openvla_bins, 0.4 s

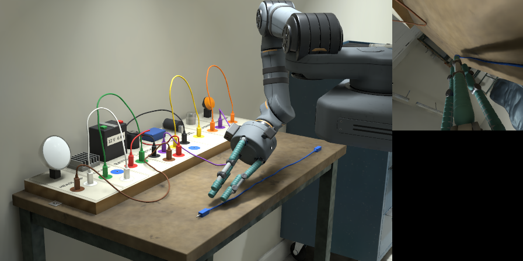R 51 140 1419, -53 64 -56, 26 75 61, 23. Base. Camera 585, 1 -96 -29

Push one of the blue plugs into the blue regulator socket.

113 141 106 128 128 128 47 128 128 128
